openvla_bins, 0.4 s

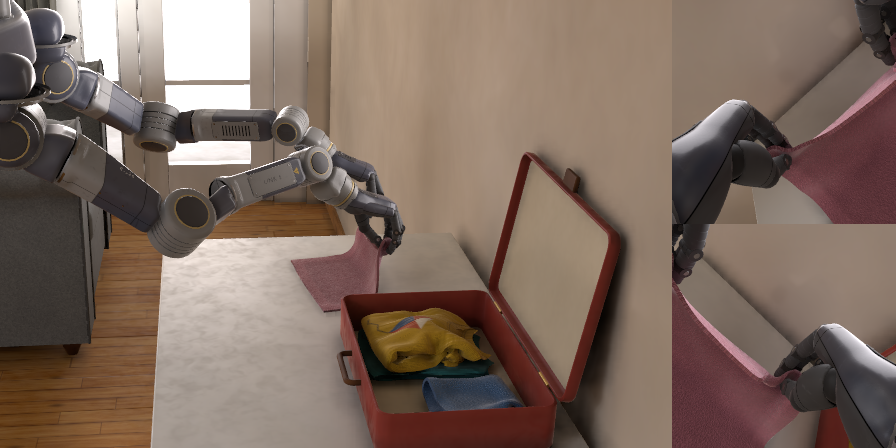R 87 41 2043, 18 89 41, 92 -31 25, 0, tips 7 47 121, 18 56 125, 4 62 128, -12 52 122, -27 53 109. L 59 -25 2204, 21 92 33, -98 17 13, 0, tips 12 -46 121, 18 -56 126, 4 -58 126, -12 -50 121, -28 -52 109. Base. Camera 858, 2 -94 -35

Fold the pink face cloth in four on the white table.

117 140 131 133 125 116 0 128 128 128 128 128 128 128 128 128 128 128 128 128 128 128 106 134 127 127 125 117 0 128 128 128 128 128 128 128 128 128 128 128 128 128 128 128 128 128 128
